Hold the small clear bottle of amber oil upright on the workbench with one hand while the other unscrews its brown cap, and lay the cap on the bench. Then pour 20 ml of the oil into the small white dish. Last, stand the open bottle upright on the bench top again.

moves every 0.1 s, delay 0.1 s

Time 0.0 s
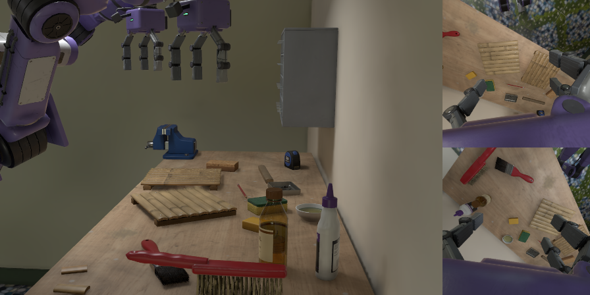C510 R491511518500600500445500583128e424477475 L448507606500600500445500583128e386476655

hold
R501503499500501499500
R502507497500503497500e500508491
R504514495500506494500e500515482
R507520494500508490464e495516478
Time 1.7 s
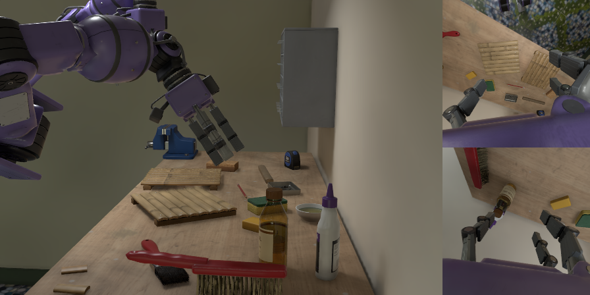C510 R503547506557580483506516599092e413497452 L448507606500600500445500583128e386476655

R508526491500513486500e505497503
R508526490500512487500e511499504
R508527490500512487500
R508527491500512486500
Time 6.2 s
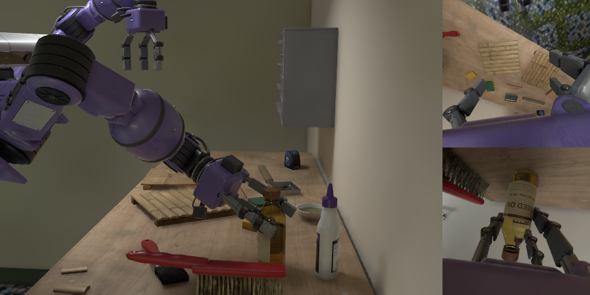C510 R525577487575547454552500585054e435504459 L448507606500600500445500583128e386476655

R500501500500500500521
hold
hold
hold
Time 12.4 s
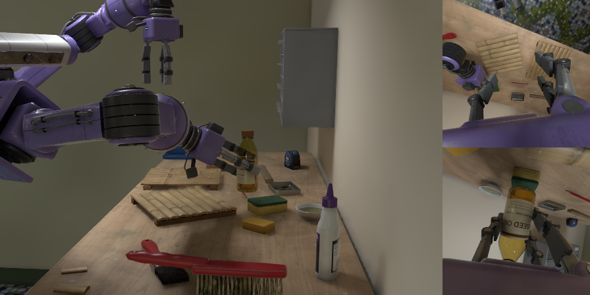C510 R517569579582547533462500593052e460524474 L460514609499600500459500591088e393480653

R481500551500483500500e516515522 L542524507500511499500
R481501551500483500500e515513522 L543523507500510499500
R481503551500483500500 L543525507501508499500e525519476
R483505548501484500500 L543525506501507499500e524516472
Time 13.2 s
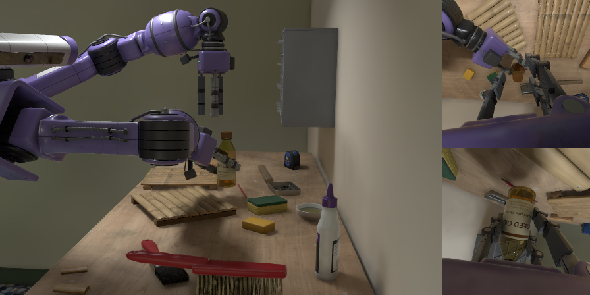C510 R504578616562547563429500570052e473537493 L495537614499600499481501598050e415498632

R499519499 L512531501
R499512499 L505526501
R500506499 L501518501
L500512499
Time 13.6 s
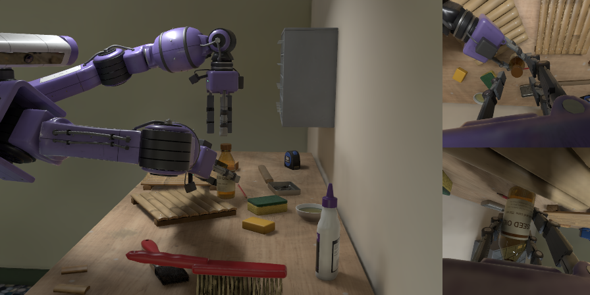C510 R504585616562547563428500570052e473543494 L500550615499600500481500598050e419505630

L500506499
hold
R500501500
hold
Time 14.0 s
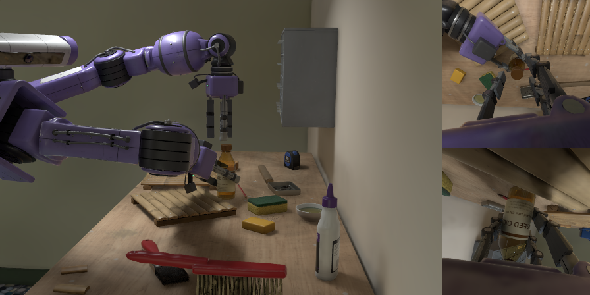C510 R504585616562547563429500570052e473543494 L500552615500600500481500598050e419507632

hold
L500504500
L500509500
L500513500
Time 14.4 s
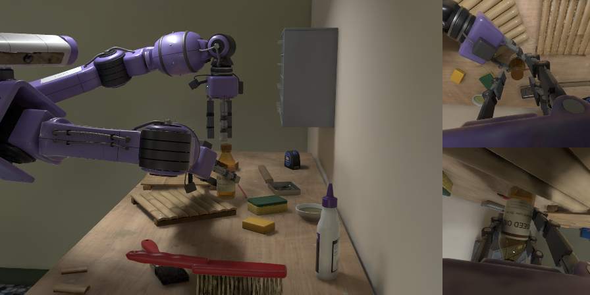C510 R504585616562547563429500570052e473543494 L500553615500600500481500598050e419507632

L500514500500500500490
L501512500
L501508501
L500503500
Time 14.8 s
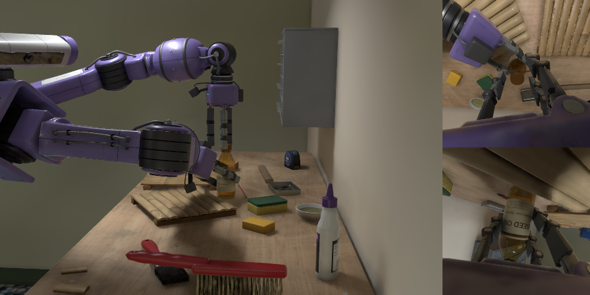C510 R504585616562547563429500570052e473543494 L500558615500600500481500598049e419509634

hold
hold
L500500500500500500460
hold
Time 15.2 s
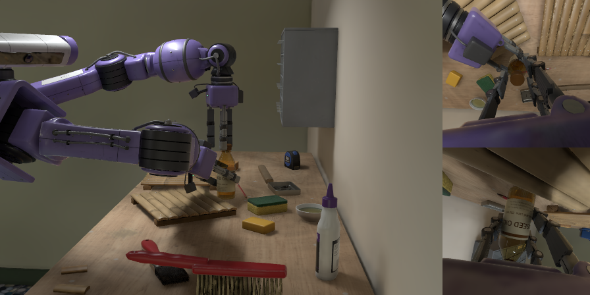C510 R504585616562547563429500570052e473543494 L500559615500600500481500598038e419510635

hold
hold
hold
hold
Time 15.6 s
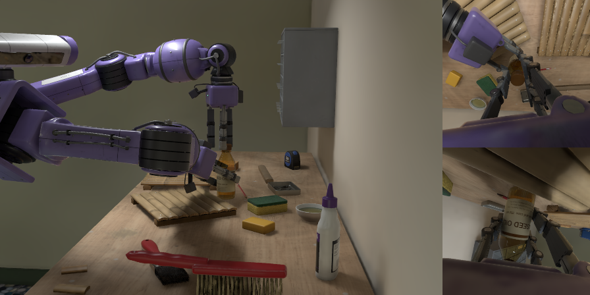C510 R504585616562547563429500570052e473543494 L500559615500600500481500598029e419509635

L501500500500496500500
L501500500500492500500
L501500499500488500500
L501500498500485500500
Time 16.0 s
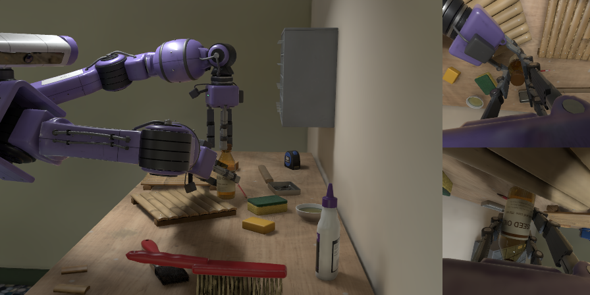C510 R504585616562547563428500570052e473543494 L500559614500600500473500596029e419510635

L501500498500480500500
L502500497500474500500
L503500497500467500500
L503500497500461499500
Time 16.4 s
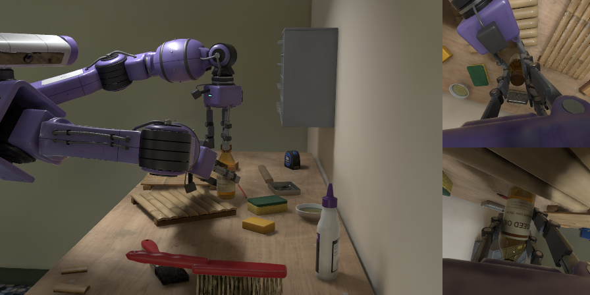C510 R504585616562547563429500570052e473543494 L501559613499600500442500581029e420509633

L504500497500458499500
L505500498500457500500
L505500499500457500500
L505500499500457500500
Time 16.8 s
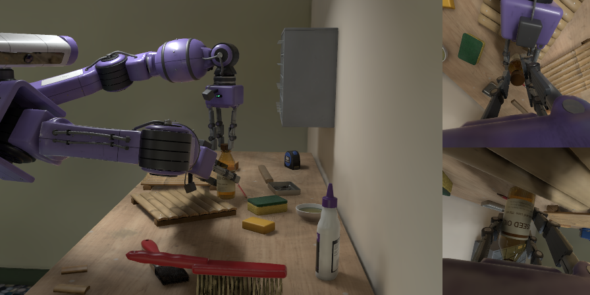C510 R504585616562547563429500570052e473543494 L502559612500600500405500531029e421510630

L505500501500457500500
L505500501501457500500
L505500502501457500500
L505500502501457500500
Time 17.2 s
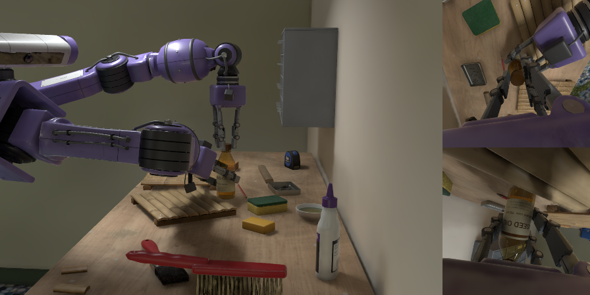C510 R504585616562547563429500570052e473543494 L505558612500600500406499467029e422511625

L504500503501457500500
L504500504501458500500
L503500505501458500500
L502500505501457500500
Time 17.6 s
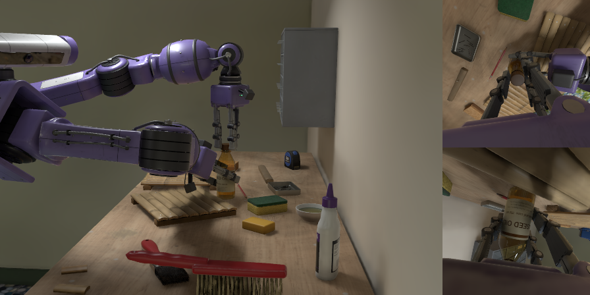C510 R504585616562547563428500570052e473543494 L506558613500600499445499417029e424512619

L501500505501457500500
L501500505501457500500
L500500505501457500500
L499500505501458500500
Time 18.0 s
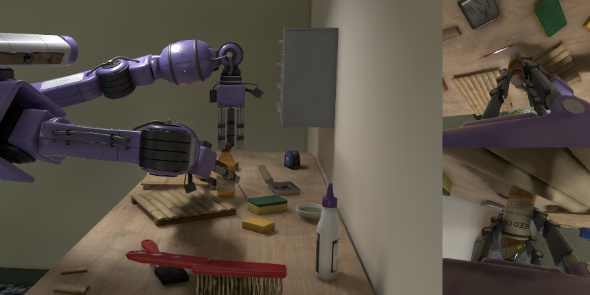C510 R504585616562547563428500570052e473543494 L507558616500600499507499400029e424514617

L498500505500458500500
L497500505500457500500
L497500504501457501500e495492508
L496500503501457501500e496492506
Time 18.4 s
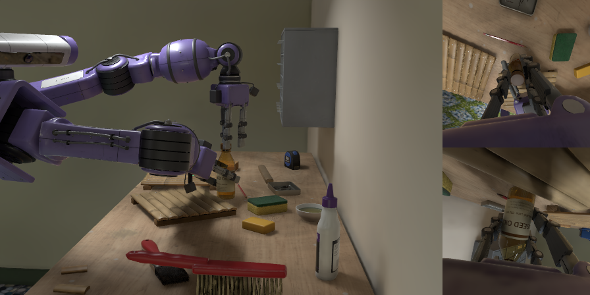C510 R504585616562547563428500570052e473543494 L506558618501600499566499425029e423512622

L496500502501457500500
L495500502500457500500
L495500502500457501500
L495500501500457501500
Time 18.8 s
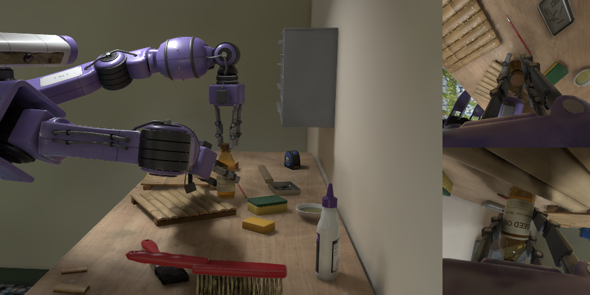C510 R504585616562547563429500570052e473543494 L504558619501600500598499480029e421508627

L495500499500457500500
L495500499500458500500
L496500499500464501500
L498500499500471501500
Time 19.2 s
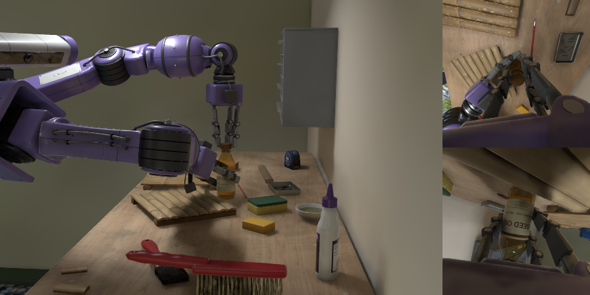C510 R504585616562547563429500570052e473543494 L502558618500600500591500541029e419505631

L498499498500479500500
L499497499500486500500
L499495500
L500495500500498500500
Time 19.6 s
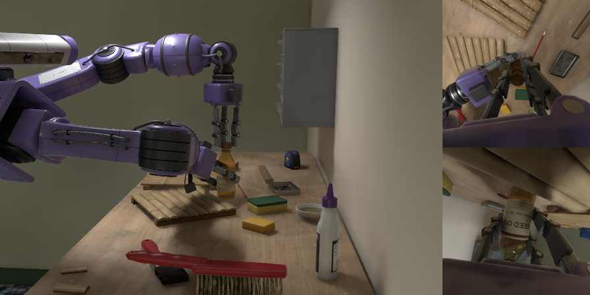C510 R504585616562547563429500570052e473543494 L501557618500600500576500565029e418503631

hold
hold
hold
hold
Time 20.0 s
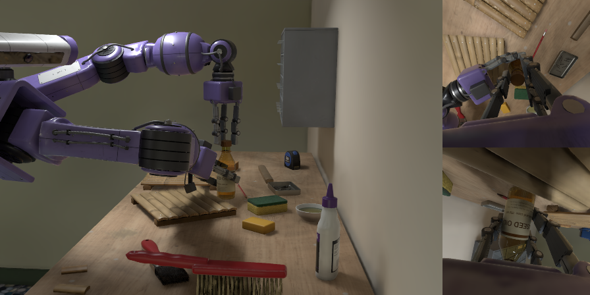C510 R504585616562547563429500570052e473543494 L501556618500600500575500566029e418503630

L500493500
L497486500
L484487500
L469492501e473469534
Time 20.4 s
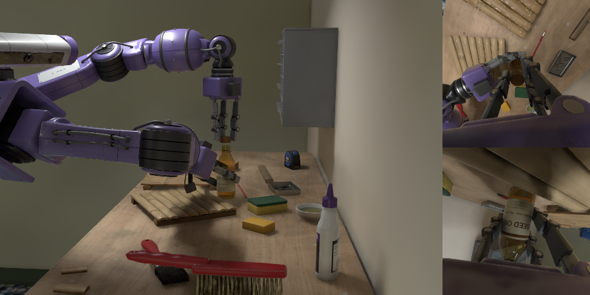C510 R504585616562547563429500570052e473543494 L500552618500600500575500566029e418502630

L459495502
L456498501
L456500500
L456500500
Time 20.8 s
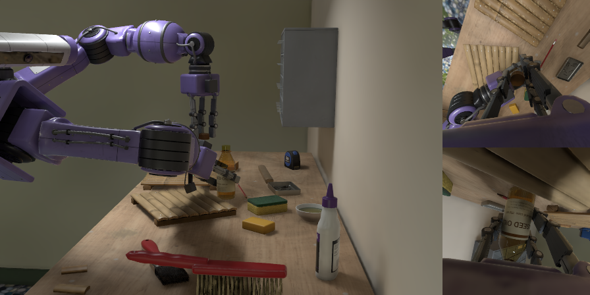C510 R504585616562547563429500570052e473543494 L483551618501600501575499566029e405489646

L455499501
L455499501
L456500501
L457501500
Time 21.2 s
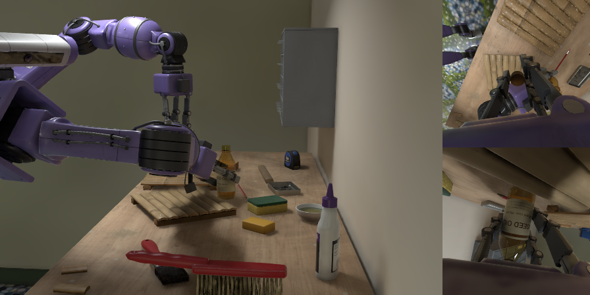C510 R504585616562547563429500570052e473543494 L463551618501600500575499566029e391482657

L457503501
L458507501
L465518501e479499514
L475530500e488500508
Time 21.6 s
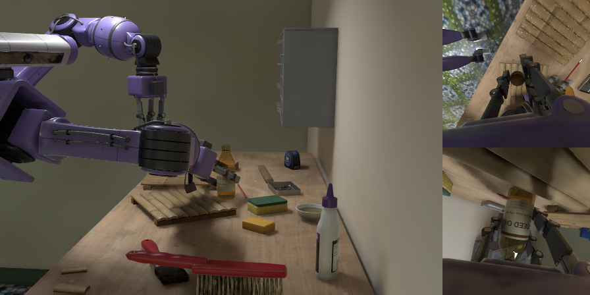C510 R504585616562547563429500570052e473543494 L445553619501600500575499566029e378478666

L486539500e499499499
L495542500e507498493
L499542500e511497490
L500540500e513497488
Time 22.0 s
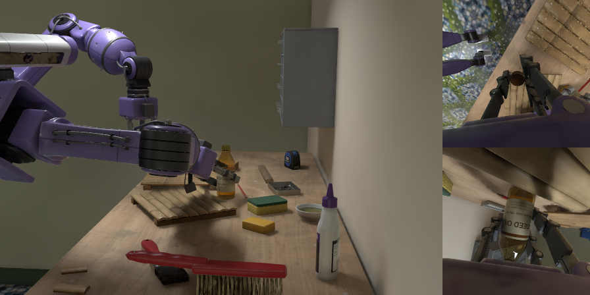C510 R504585616562547563429500570052e473543494 L439570619500600500575500566029e376478666

L501536500e513497487
L501532500e513498487
L500528500e512499488
L500524501e512500489
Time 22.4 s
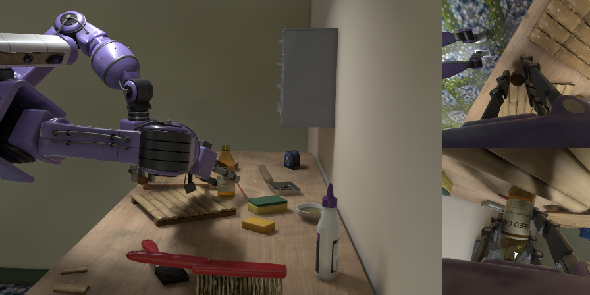C510 R504585616562547563429500570052e473543494 L439585619500600500575500566029e382477661

L500520500e510500491
L500516500e509500492
L500512500e506500494
R500500500 L500507500500500500517e504500496
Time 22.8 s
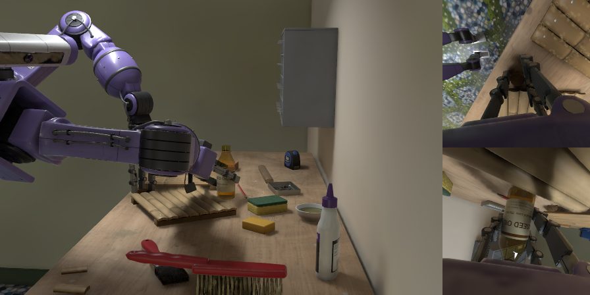C510 R504585616562547563429500570052e473543494 L439594619500600500575500566029e387477657

R500496500 L500503500e502500498
R500491500 Le500499499
R500485501
R500483500
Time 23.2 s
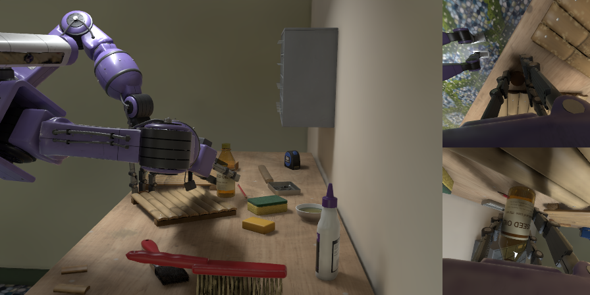C510 R504583616562547563429500570052e473542494 L440595619500600500575500566029e388477655

R501486500
R500491500
L500501500
hold
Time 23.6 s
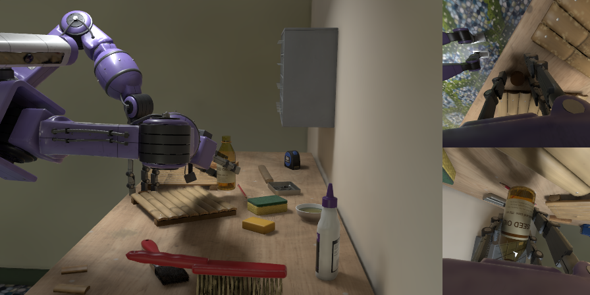C510 R504578616562547563429500570052e473539493 L440595619500600500575500566046e388477655

hold
hold
R503493499500502500500 L500492500
R507486498500504500500 L500483500e490498508
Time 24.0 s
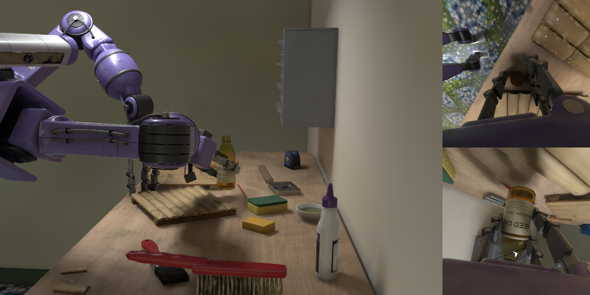C510 R504578616562547563429500570052e473539493 L439595619500600500575500566046e388477655

R513481496500509500500 L500471499e484500516
R518482494500513500500 L499463500e481500518
R523488493500516500500 L500459501e480498515
R526496491500518500500 L500460500e483501514
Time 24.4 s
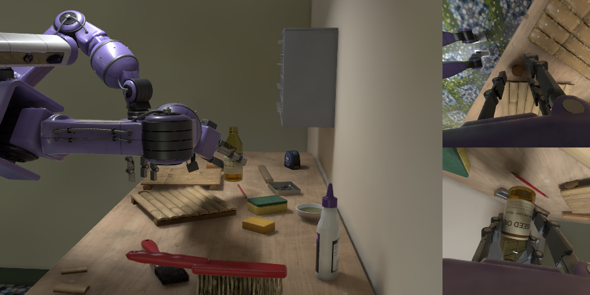C510 R510570613571547553440500580052e474537496 L439581619500600500575500566046e382477661

R526500491500518500500 L501466499e488504513
R525500492500518499500 L501473500e492504510
R525500491501519500500 L500481500e495501505
R525500490501519500500 L500488500
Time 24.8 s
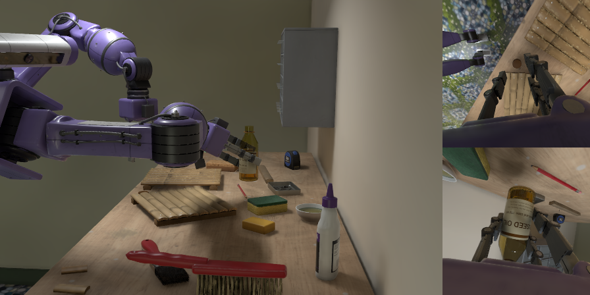C510 R522570610582547532464500593052e477540505 L440567619500600500575500566046e376478666

R525500489502518501500 L500494500
R524501489504517501500
R523501488506517502500
R522501488507516502500
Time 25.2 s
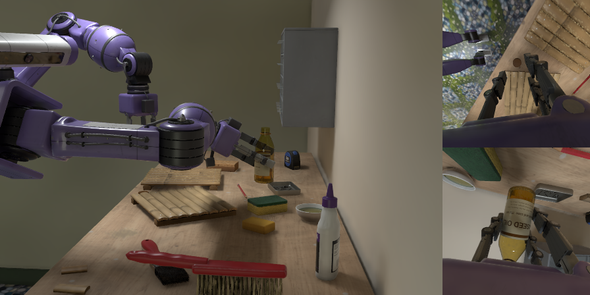C510 R533570605587548511490495599052e479543513 L439565619500600500575500566046e375477666

R522502487508516502500
R521502487509515503500e501502508
R520502487510514503500e501499507
R519502487511514503500e500503504
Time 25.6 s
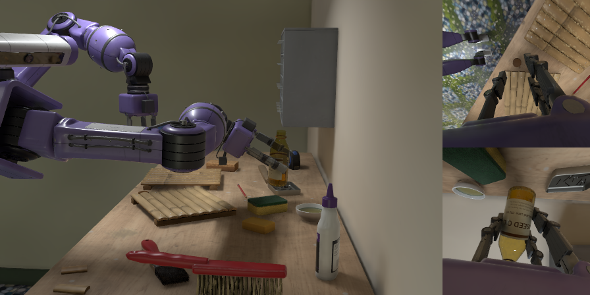C510 R542571599586551496515482597052e479545518 L440565619500600500575500566046e375477666

R518503487511513503500e500505503
R517503487512513503500e500503502
R517502487512513503500
R517501487513512503500
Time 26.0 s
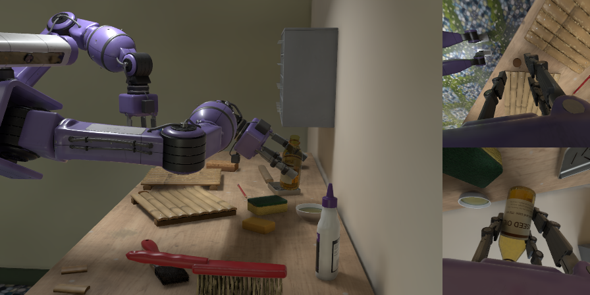C510 R550573594582557489535467588052e479547519 L440565619500600500575500566046e375477666

R515504488513511503500
R514505489514510503500
R513505491515509502500
R511505492516508502500
